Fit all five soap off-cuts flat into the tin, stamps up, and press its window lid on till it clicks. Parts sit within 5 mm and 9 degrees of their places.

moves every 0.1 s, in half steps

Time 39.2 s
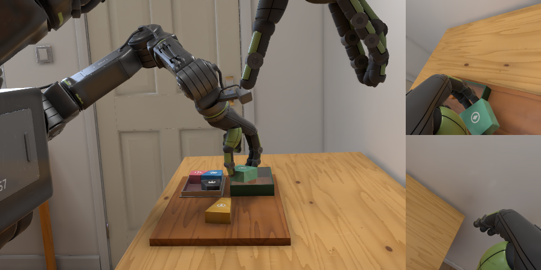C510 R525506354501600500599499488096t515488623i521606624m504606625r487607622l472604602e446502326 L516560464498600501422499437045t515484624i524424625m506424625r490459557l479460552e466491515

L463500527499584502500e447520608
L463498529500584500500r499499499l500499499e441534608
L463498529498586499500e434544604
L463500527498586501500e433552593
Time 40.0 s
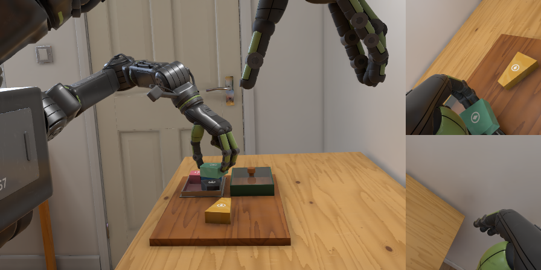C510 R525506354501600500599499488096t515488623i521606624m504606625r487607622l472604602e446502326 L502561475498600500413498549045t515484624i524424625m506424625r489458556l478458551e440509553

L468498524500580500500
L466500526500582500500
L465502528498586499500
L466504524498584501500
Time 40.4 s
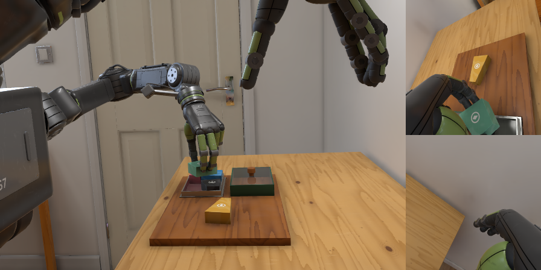C510 R525506354501600500599499488096t515488623i521606624m504606625r487607622l472604602e446502326 L495561481499600500456499590045t515484624i524424625m506424625r489458556l478458551e435516557

L472508519500572500500
L480512513500558500500
L488518507500540500500
L494518500500524500500
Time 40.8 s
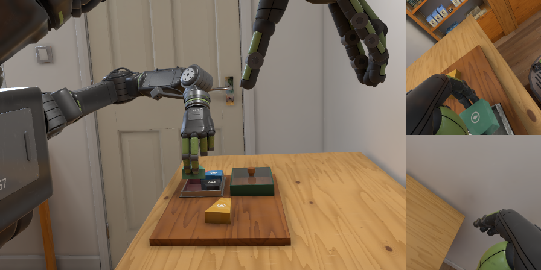C510 R525506354501600500599499488096t515488623i521606624m504606625r487607622l472604602e446502326 L490564485499600499506501600045t515484624i524424625m506424625r489458556l478458551e438518556

hold
hold
Lt500487498m500507498r500499500
L498498499
L498498499500502500500
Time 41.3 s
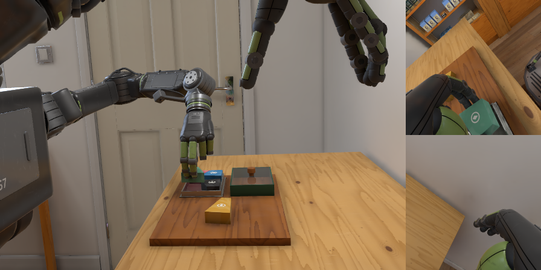C510 R525506354501600500599499488096t515488623i521606624m504606625r487607622l472604602e446502326 L490565485499600499510501599045t515484624i524424625m506424625r490457556l478458551e439518556

hold
L501500498501500498500
L501504498499498496500
L499508498498500493500
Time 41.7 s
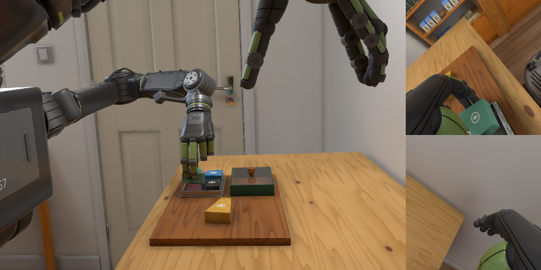C510 R525506354501600500599499488096t515488623i521606624m504606625r487607622l472604602e446502326 L490566485499600499511501599045t515484624i524424625m506424625r490457556l478458551e439518556

L499510498499500496500
L498508499
L498508499
L498508499
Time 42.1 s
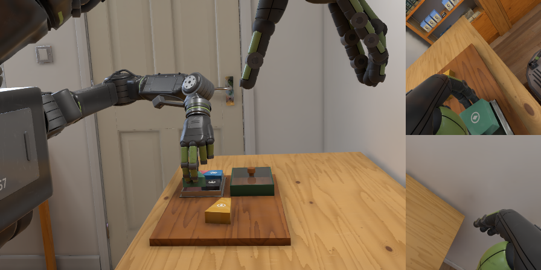C510 R525506354501600500599499488096t515488623i521606624m504606625r487607622l472604602e446502326 L491568484502600498511501599045t515484624i524424625m506424625r490457556l478458551e438519556

L498510499
L498508499
L498508499
L499508498
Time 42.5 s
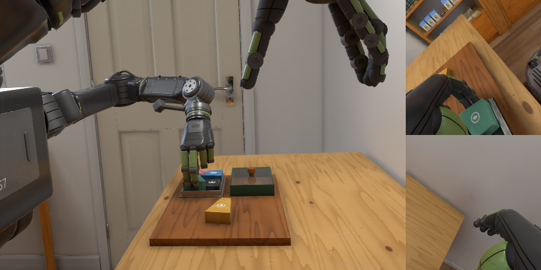C510 R525506354501600500599499488096t515488623i521606624m504606625r487607622l472604602e446502326 L491570485502600499511501599045t515484624i524424625m506424625r490457556l478458551e438520556

L499508498
L498508499
L498508499
L498506499
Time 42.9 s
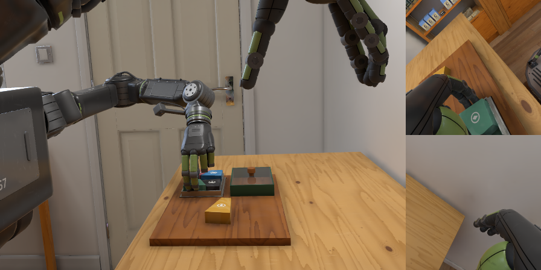C510 R525506354501600500599499488096t515488623i521606624m504606625r487607622l472604602e446502326 L491573484502600498511501599045t515484624i524424625m506424625r490457556l478458551e438521556

L498504499
L498498499
hold
hold
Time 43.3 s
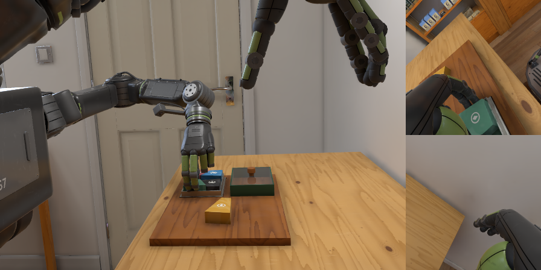C510 R525506354501600500599499488096t515488623i521606624m504606625r487607622l472604602e446502326 L491573484502600498511502599045t515484624i524424625m506424625r490457556l478458551e438521556

L498498499
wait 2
Lt501492499i499503500m500504499
Lt500499500i500501500m500501500
Lt500502500i500498500m500498500
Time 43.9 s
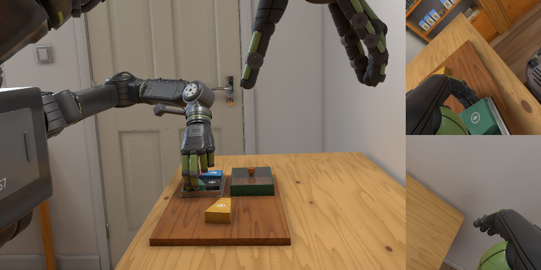C510 R525506354501600500599499488096t515488623i521606624m504606625r487607622l472604602e446502326 L491573484502600498511501599046t515485624i524424625m506424625r490457556l478458551e438521556

Lt500504500i500496500m500496500
Lt500507500i500491500m500491500r500501501l500501501
Lt500519500i500480500m500480500r500501502l500500503
Lt500520500i500479500m500479500r500502506l500501504
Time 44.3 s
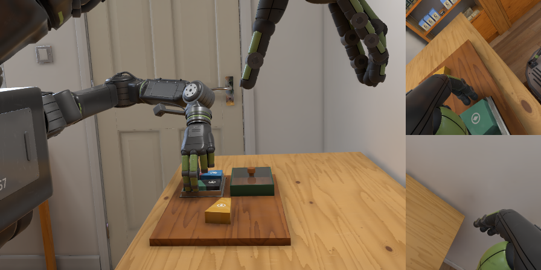C510 R525506354501600500599499488096t515488623i521606624m504606625r487607622l472604602e446502326 L491573484502600499511501599073t515498625i524409626m506410625r490458557l478459553e438521556

Lr500501504l501503504
Lr501503504l501502505
Lm500498500r500502503l501500503
L498496499r500501503l500499503
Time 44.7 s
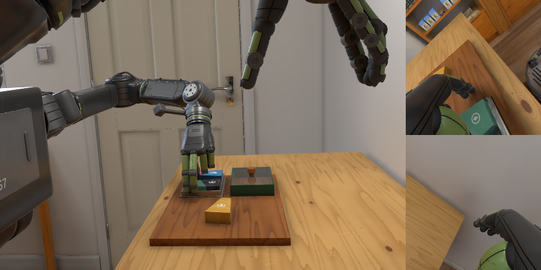C510 R525506354501600500599499488096t515488623i521606624m504606625r487607622l472604602e446502326 L491573484502600499511501599094t515508624i524399625m507399625r490461563l478460558e439521556

L498494499t500499500r500500502l500500502
L498486499
L498474499r500499502
L500462492500502500500
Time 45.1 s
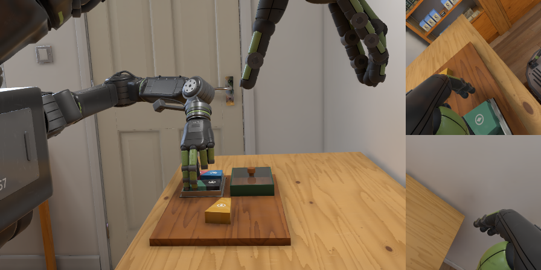C510 R525506354501600500599499488096t515488623i521606624m504606625r487607622l472604602e446502326 L491569484502600498511501599093t515507624i524399625m507399625r490460565l478461559e438520556

L508454471500504500500l501500500
L520458443502508501500
L530476415501512502500
L537490396501514502500e586468428
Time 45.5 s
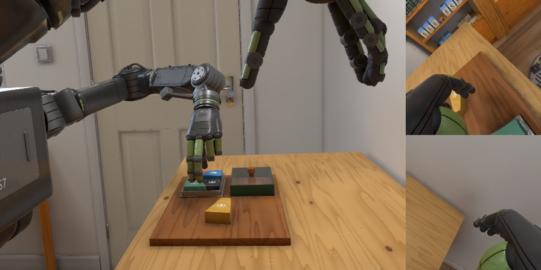C510 R525506354501600500599499488096t515488623i521606624m504606625r487607622l472604602e446502326 L496563470500600499518501598093t515507624i524399625m507399625r490460566l479461559e449515549

L539498390500514500500e585472418
L537498398500512500500e575482417
L530498415500510500500e560490425
L522500436500508500500
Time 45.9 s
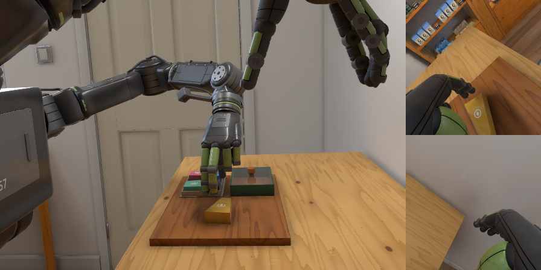C510 R525506354501600500599499488096t515488623i521606624m504606625r487607622l472604602e446502326 L503563451499600500526500597093t515507624i524399625m507399625r490460566l479461559e465511532

L514504458
L506504479500502500500
hold
L498498499
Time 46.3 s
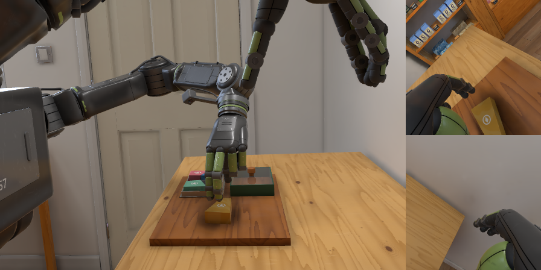C510 R525506354501600500599499488096t515488623i521606624m504606625r487607622l472604602e446502326 L505564445499600500528500596093t515507624i524399625m507399625r490460566l479461559e469511526

hold
hold
L498510501
L498522501
L498528501
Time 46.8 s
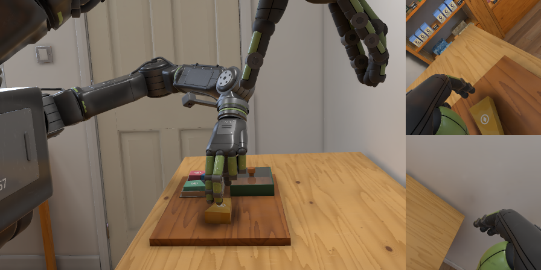C510 R525506354501600500599499488096t515488623i521606624m504606625r487607622l472604602e446502326 L505566445499600500528500596093t515507624i524399625m507399625r490460566l479461559e469512526

L499528502
L498526501
L498520501
L498514499
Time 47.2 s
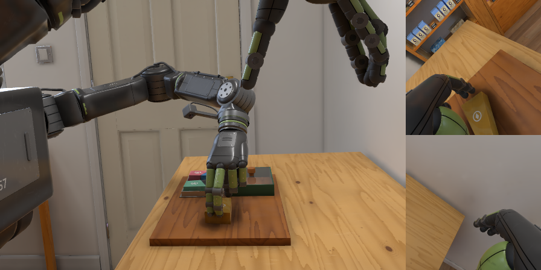C510 R525506354501600500599499488096t515488623i521606624m504606625r487607622l472604602e446502326 L505571445499600500528500596093t515507624i524399625m507399625r490460566l479461559e470515526

L498508499e501498498
hold
hold
hold
L499498502
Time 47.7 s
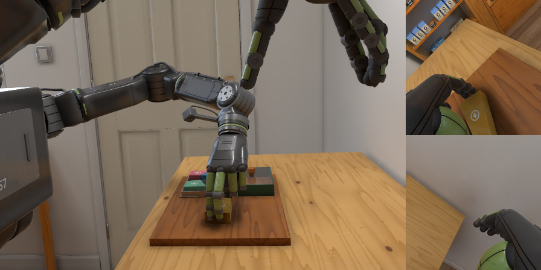C510 R525506354501600500599499488096t515488623i521606624m504606625r487607622l472604602e446502326 L505573445499600500528500596093t515507624i524399625m507399625r490460566l479461559e470515526

Lt500494500i500511500m500506500
hold
Li500504500m500506501
Lt501500500i500496500m500506501
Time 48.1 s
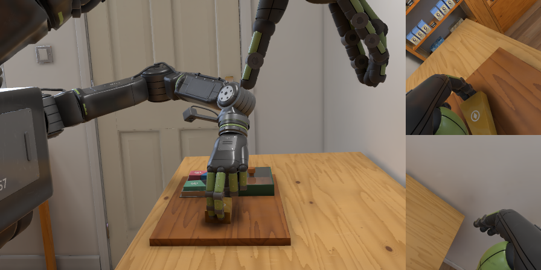C510 R525506354501600500599499488096t515488623i521606624m504606625r487607622l472604602e446502326 L505573445499600500528500596082t515503624i524406625m506405625r490460566l479461559e470515526

L498498499t500496501i500502500m500502500
Lt500491501i500507500m500503500r500500499l500500499
Lt500485501i500510500m500504499r500500497l500500497
Lt500484501m500506500
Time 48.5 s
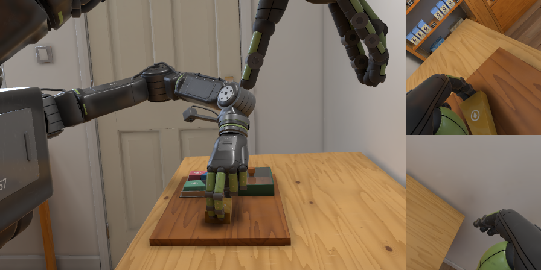C510 R525506354501600500599499488096t515488623i521606624m504606625r487607622l472604602e446502326 L505573445499600500528500596080t515501624i524407625m507406625r490460565l479461558e470515526

L498488501i499508501m500507500r500500497
L498472501i499509501r500500497l501499498
L495452509498512499500t501486501l501499498
L493436525498530499500r500500497l501499498
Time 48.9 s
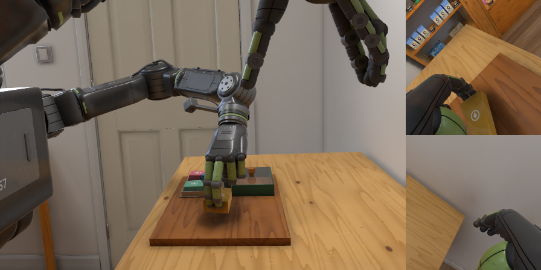C510 R525506354501600500599499488096t515488623i521606624m504606625r487607622l472604602e446502326 L505566447499600499534501594079t515501624i524407625m507407625r490460561l479460555e470514526

L489442553500550500500r500500497l500500498e499488498
L484466587502570501500e497498503
L480486611502584501500r500499497l500500498e495508509
L478496618500588500500e494510513
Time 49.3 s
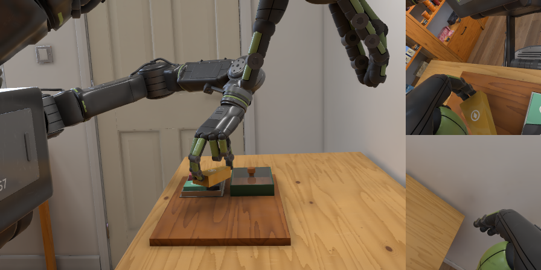C510 R525506354501600500599499488096t515488623i521606624m504606625r487607622l472604602e446502326 L502560463500600500572500569079t515501624i524407625m507407625r490460558l479460553e468513528

L478498618500588500500e492504514
L477500620502588501500r499499499l500499499e489502518
L478502610504580501500e484490519
L481506590504568501500e479468515
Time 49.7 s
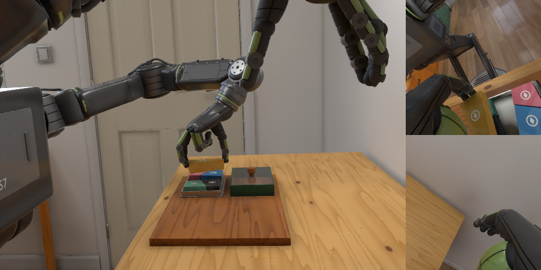C510 R525506354501600500599499488096t515488623i521606624m504606625r487607622l472604602e446502326 L497561490500600499600500508079t515501624i524407625m507407625r490459557l478459552e465513532

L487514563502550501500r500498499l500499499e484458504
L494522529502530501500e495476496
L498520508502514501500e504498495
L498510501e503502497
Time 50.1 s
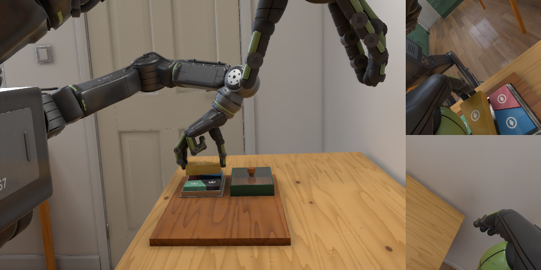C510 R525506354501600500599499488096t515488623i521606624m504606625r487607622l472604602e446502326 L496565496499600499599501488079t515501624i524407625m507407625r490457556l478458551e463508533

hold
hold
hold
L498498499
hold
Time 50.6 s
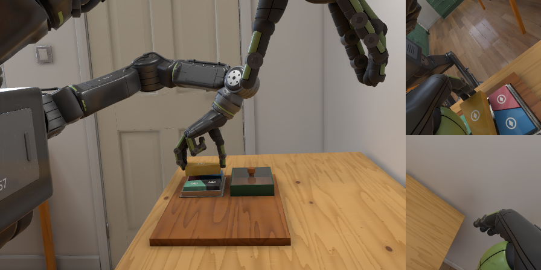C510 R525506354501600500599499488096t515488623i521606624m504606625r487607622l472604602e446502326 L496565496499600499599501488079t515501624i524407625m507407625r490457556l478458551e463508533

L499500498
hold
L499498498
hold
hold
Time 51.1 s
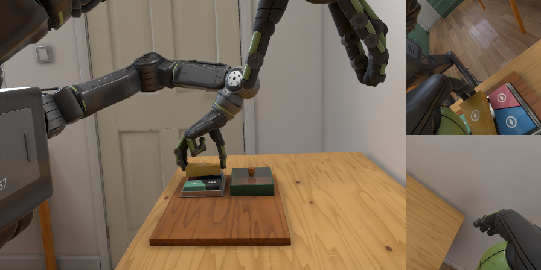C510 R525506354501600500599499488096t515488623i521606624m504606625r487607622l472604602e446502326 L496565496499600500599501488079t515501624i524407625m507407625r490457556l478458551e463508533

hold
L498502499
L496506499500498500500
L496508499
L496508499502498501500
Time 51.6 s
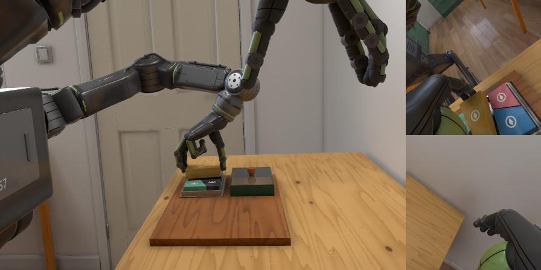C510 R525506354501600500599499488096t515488623i521606624m504606625r487607622l472604602e446502326 L496567495499600499599501489079t515501624i524407625m507407625r490457556l478458551e463509533

L498508499
L498508499500500500500
L498508499
L498508499
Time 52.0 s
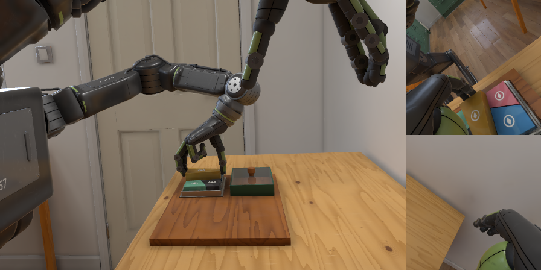C510 R525506354501600500599499488096t515488623i521606624m504606625r487607622l472604602e446502326 L496569495499600500599501489079t515501624i524407625m507407625r490457556l478458551e464510533

L498510499
L498510501
L498508501
L498506499
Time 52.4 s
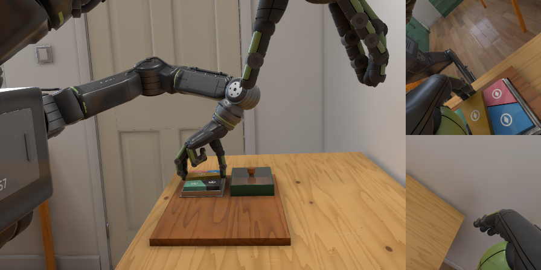C510 R525506354501600500599499488096t515488623i521606624m504606625r487607622l472604602e446502326 L496572495499600500599501489079t515501624i524407625m507407625r490457556l478458551e464511533

L498508499
L498508499
L498504499
hold
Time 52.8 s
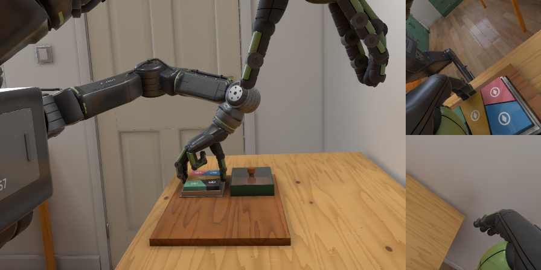C510 R525506354501600500599499488096t515488623i521606624m504606625r487607622l472604602e446502326 L496573495499600500599501489079t515501624i524407625m507407625r490457556l478458551e464512533

hold
Lt501491501i500505500m500504500
Lt500499500i500501500m500501500
L498500499t500502500i500498500m500498500
Lt500504500i500496500m500496500
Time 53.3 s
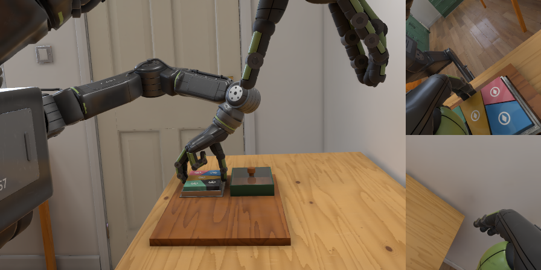C510 R525506354501600500599499488096t515488623i521606624m504606625r487607622l472604602e446502326 L496573495499600500599501489083t515503624i524406625m507406625r490457556l478458551e464512533

Li500496500m500496500
Lt500502500m500497500
Li500498500m500498500r500501502l500501501
Lr500503503l501502505
L498496499r500501505l500501503
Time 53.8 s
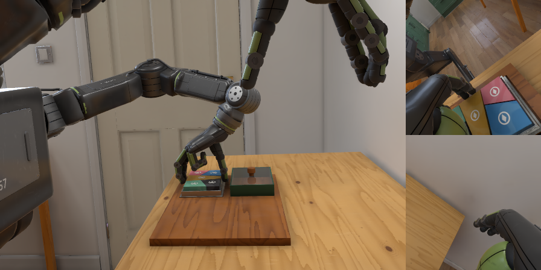C510 R525506354501600500599499488096t515488623i521606624m504606625r487607622l472604602e446502326 L496574495499600500599501489089t515506624i524402625m507402625r490458557l478459552e464512533

L498494499r500501503l501502505
L498486499r500499505l500500503
L498474499r500501505l500500503e499486496
L500462500500492500500r500501505l500500502e497480497
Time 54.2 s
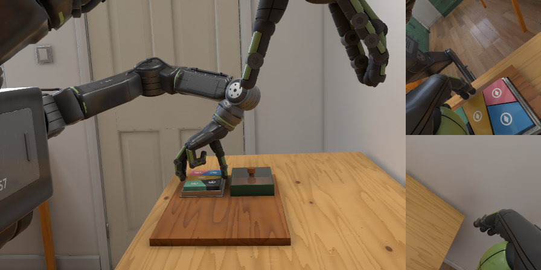C510 R525506354501600500599499488096t515488623i521606624m504606625r487607622l472604602e446502326 L496571495499600500599501489089t515506624i524401625m507402625r490459563l478460557e464510533

L504452499500476500500
L511450499500458500500
L521460498500438500500l501500501
L532474498500426500500e495496505
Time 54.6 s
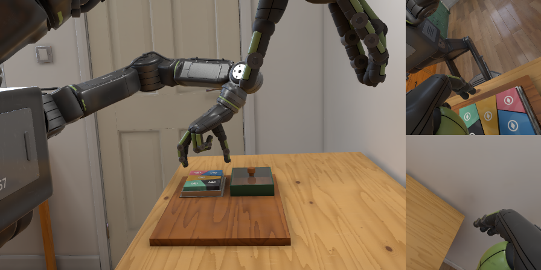C510 R525506354501600500599499488096t515488623i521606624m504606625r487607622l472604602e446502326 L499561495499600500598501520089t515506624i524401625m507401625r490460566l478460558e462508534

L538486498500422500500e494498507
L539492494500420500500l500501501e491500510
L539496494500420500500
L540496497501422498500
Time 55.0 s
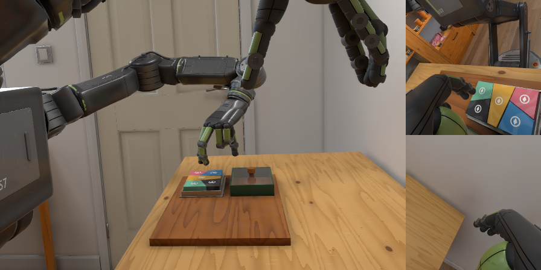C510 R525506354501600500599499488096t515488623i521606624m504606625r487607622l472604602e446502326 L508560494498600500570501571089t515506624i524401625m507401625r490460566l479461560e461508536

L540496497501422498500
L541498495499420498500
L541498495499420498500
L538498496501426498500
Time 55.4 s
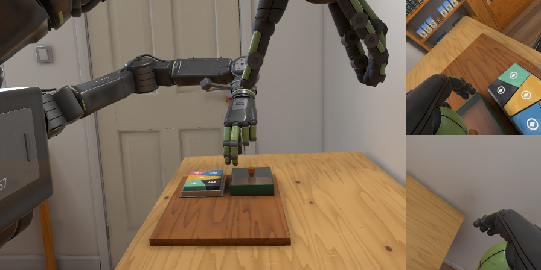C510 R525506354501600500599499488096t515488623i521606624m504606625r487607622l472604602e446502326 L518560493499600499517501599089t515506624i524401625m507401625r490460566l479461560e456510541

L533498495501438498500
L526498495501450498500
L522496496500466500500
L518496497500482500500e502506499
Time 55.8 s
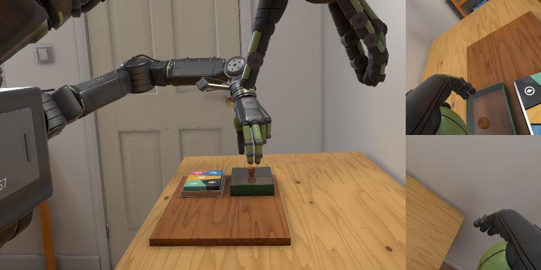C510 R525506354501600500599499488096t515488623i521606624m504606625r487607622l472604602e446502326 L524559493499600499479501598089t515506624i524401625m507401625r490460566l479461560e453509544

Le504510499
hold
hold
hold
hold
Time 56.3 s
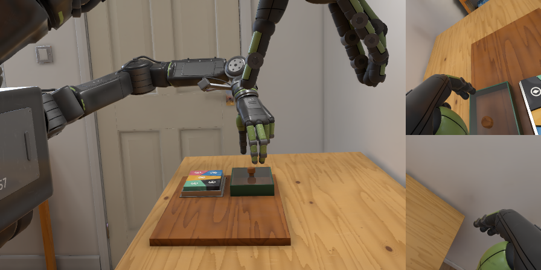C510 R525506354501600500599499488096t515488623i521606624m504606625r487607622l472604602e446502326 L526559492499600499477500597089t515506624i524401625m507401625r490460566l479461560e454511544

L498510499t500490500i500510500m500509500
L498522499t500487500i500513500m500512500
L498528499t500488500i500512500m500512500
L501526498501498498500t500489500i500512500m500512500
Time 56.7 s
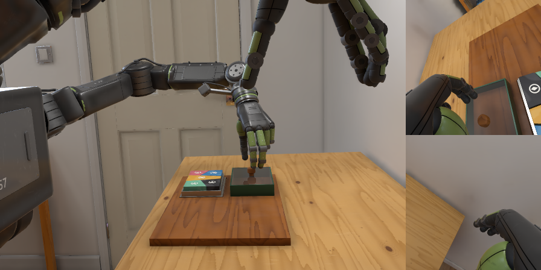C510 R525506354501600500599499488096t515488623i521606624m504606625r487607622l472604602e446502326 L526564492499600499477500597066t515494624i524413625m507412625r490460566l479461560e454512544

L499524498t500488500i500512500m500512500
L496520499500500500500t500489500i500512500m500512500
L498514499t500490500i500505500m500505500
L498508499t500498500i500505500m500505500
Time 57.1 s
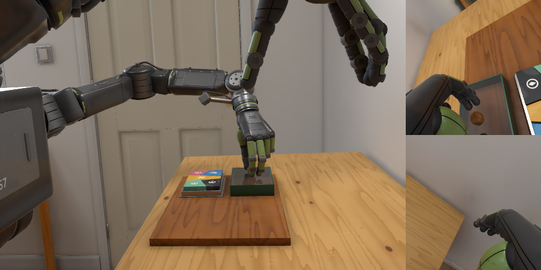C510 R525506354501600500599499488096t515488623i521606624m504606625r487607622l472604602e446502326 L526569492499600499476500597041t515482624i524426625m507425625r490460566l479461560e454514544

L498502499t500497500m500503500
Lt500501500i500501500m500501500
Lt500494499i499502499m500503499r500500499l500500499
Lt500497500i499500500m500501500r500499500l501500500
